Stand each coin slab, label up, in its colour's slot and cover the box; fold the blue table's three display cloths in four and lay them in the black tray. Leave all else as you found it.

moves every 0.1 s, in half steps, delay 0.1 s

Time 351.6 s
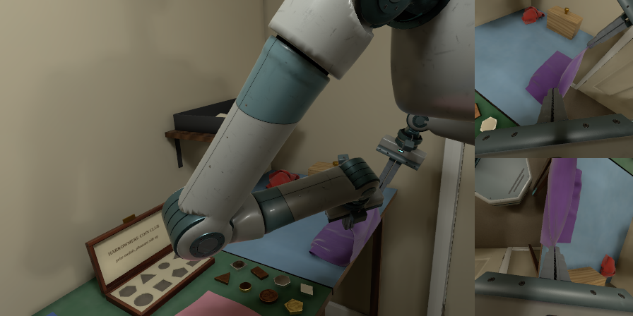C517 R605617508469592522425461554002e697571449 L565618457515575565596474507002e478567378

R480512514494500490500 L476510516494484479500
R480514514494500490500 L477512518494484479500
R480518514494500490500e452514525 L476516516493484477500
R480520514494500490500 L476518516493484477500
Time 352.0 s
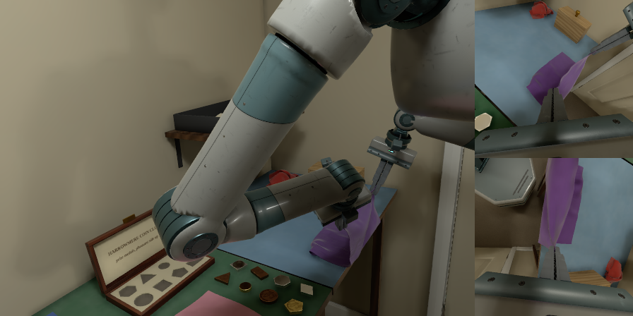C517 R601620510474595518423468555002e690573455 L561620460519575564591463517002e475565375

R480522514494500490500 L476520516493484477500
R478522515494500490500 L476520516494484479500
R480522514494500490500 L476520516494484479500
R478522515493500492500 L477520518494486479500
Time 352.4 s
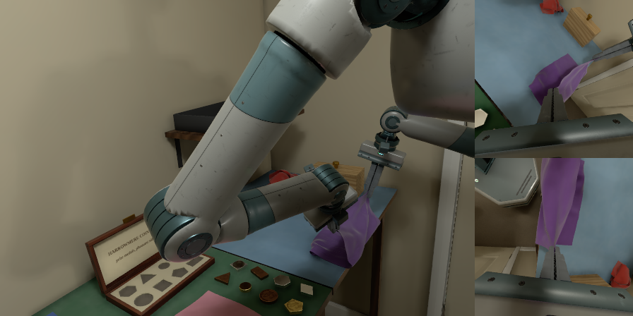C517 R598624513480597515421475556002e682575459 L557623463523575562583452527002e473564373

R480522514493500492500 L477520518494486479500e486488497
R480522514494500490500 L477518518496484478500e488488496
R480522514494500490500 L476518516494484479500e490490495
R480522514494500490500 L476518516493484477500e492494495
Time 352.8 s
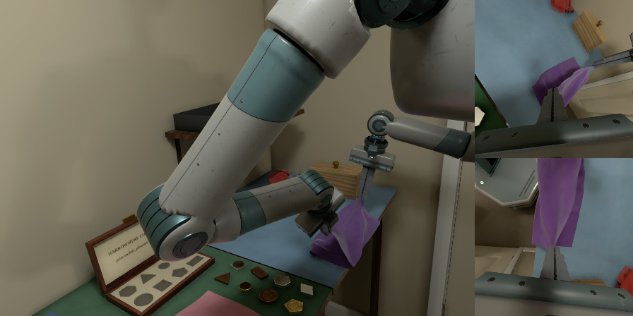C517 R594628516485598510420482557002e675575464 L553627467526574562574443536002e471562371

R480522514494500490500 L474520516493484477500e492496497
R480522514494500490500 L477520518494484479500e495496498
R480522514495500491500 L479520517495486481500
R482524514495500491500 L478522515495488481500
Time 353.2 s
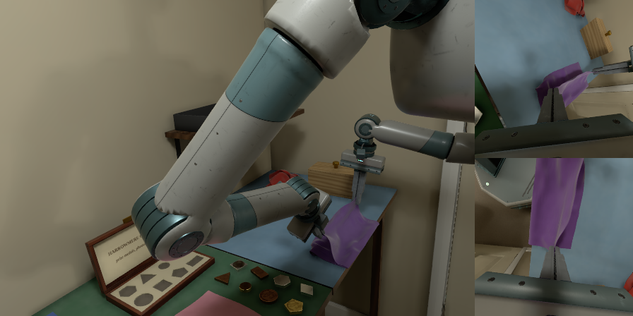C517 R590632519491599506419489558002e667576468 L549631470530573561562436545002e470561370

R483526511495500493500 L480526514494492483500
R483526513496500495500 L480526514494494485500
R485528512496500495500 L480526514495494487500
R485528512 L482528514496494489500
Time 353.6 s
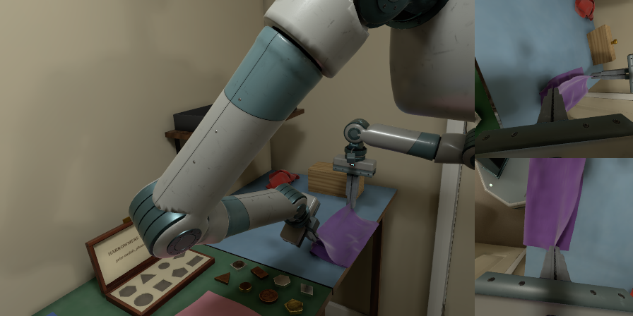C517 R587637521496600503419495558002e660575471 L545635473534572561552432551002e469560371

R485528510498500494500 L483528511496494489500
R485526510 L483526511496496489500
R487522509499500496500 L485522510496496489500
R491518505499500496500 L488516509
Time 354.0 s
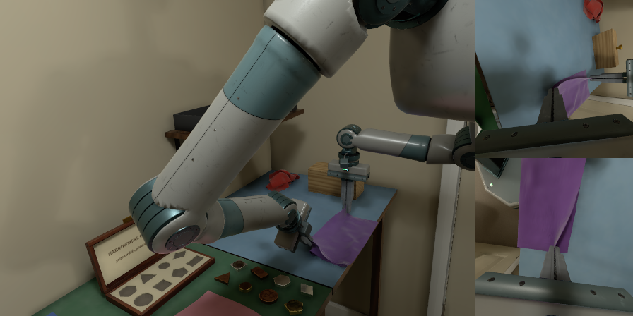C517 R585642523499600501419498558002e655575473 L542640475537571560546430555002e468559373

R495510504 L493510505496498495500
hold
hold
hold
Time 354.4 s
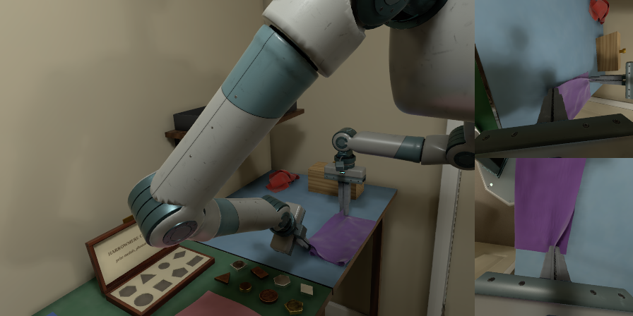C517 R583644525500600500419500558002e652575474 L540643477539571559542429557002e468558376

hold
hold
L502498499
L504498500
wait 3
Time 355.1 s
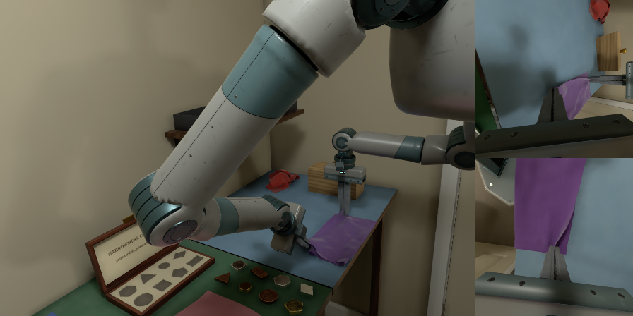C517 R583644525500600500419500558002e652575474 L540642477539571558542430557002e468558376

hold
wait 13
R500500500500500500512 L501498497500500500512
R498500501498500501520 L501496497500500500518
R496500501 L499494496
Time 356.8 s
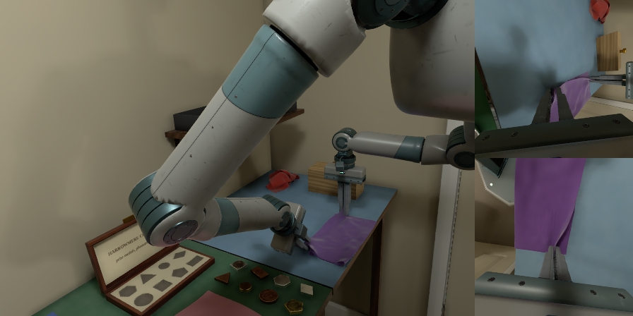C517 R583644525500600500419500558019e652575474 L540642477539571558542430557020e468558376

R496496501 L498490494
R496484501 L492484486
R496468501502500499504 L487474477
R498454501 L480462469
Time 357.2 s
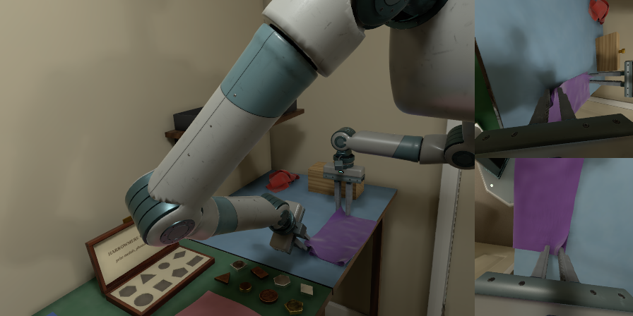C517 R582643525500600500419500558026e651574475 L540641476539571558542430557020e467558375

R500448500 L474456467
R500460500e498498505 L482466475
hold
hold
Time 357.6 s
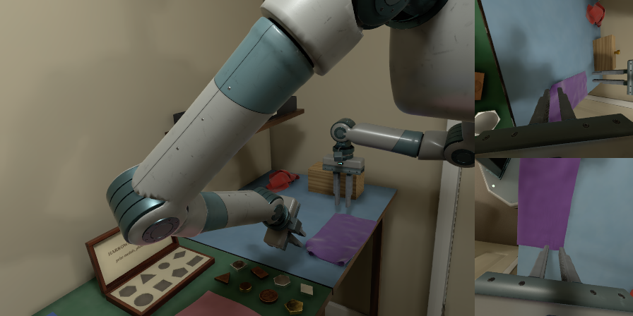C517 R582636525500600501419500558026e652574477 L536635471539571558542430557020e462554370

R502498499
hold
L502498499
R500498496501504502500
R502498493501508502500 L503498501498500501500
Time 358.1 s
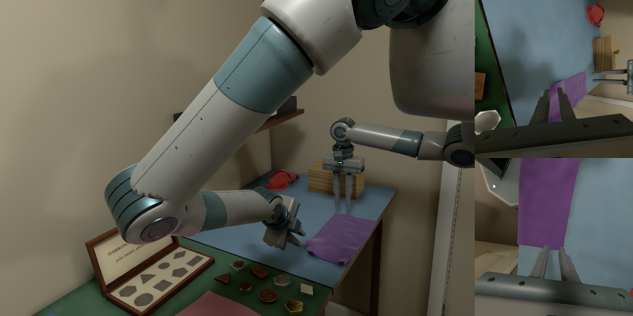C517 R582636525500600500419500558026e651574476 L536634471539571558542430557020e462553369

R501498487499514503503 L504498505496502500504e492488529
R503498480499522503500 L508496510491502499500
R501500474500528504500 L509496512489502500503
R500500472501530504500 L509496512487502501500
